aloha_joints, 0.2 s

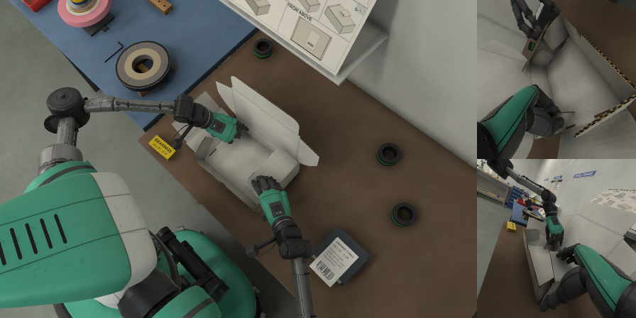R joints 39 69 -48 127 98 -30 -25, 409 -74 96, 5 46 -89, 48 76 43, 95, tips 15 -8 124, 21 102 125, 4 103 125, -13 102 122, -28 101 104. L joints 69 62 -72 115 71 -50 -31, 503 158 52, 33 16 -93, -26 96 7, 0, tips 15 -36 124, 18 -49 125, 4 -48 124, -12 -46 121, -28 -89 109. Torso joints 221. Base. Camera 235 -327 1183, 19 33 -92, 71 -70 -11
[1.206, 1.089, -1.259, 2.008, 1.246, -0.869, -0.543, 0.00, 0.015, -0.036, 0.124, 0.018, -0.049, 0.125, 0.004, -0.048, 0.124, -0.012, -0.046, 0.121, -0.028, -0.089, 0.109, 0.686, 1.209, -0.839, 2.217, 1.716, -0.530, -0.428, 0.99, 0.015, -0.008, 0.124, 0.021, 0.102, 0.125, 0.004, 0.103, 0.125, -0.013, 0.102, 0.122, -0.028, 0.101, 0.104, 0.221, 0.000, 0.000, 0.000]

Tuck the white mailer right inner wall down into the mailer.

[1.204, 1.086, -1.261, 1.999, 1.249, -0.866, -0.549, 0.00, 0.014, -0.054, 0.117, 0.019, -0.036, 0.120, 0.004, -0.047, 0.124, -0.012, -0.045, 0.120, -0.027, -0.090, 0.109, 0.646, 1.266, -0.880, 2.309, 1.439, -0.383, -0.067, 0.98, 0.015, -0.008, 0.124, 0.021, 0.101, 0.126, 0.004, 0.099, 0.126, -0.013, 0.102, 0.122, -0.027, 0.101, 0.104, 0.221, 0.000, 0.000, 0.000]
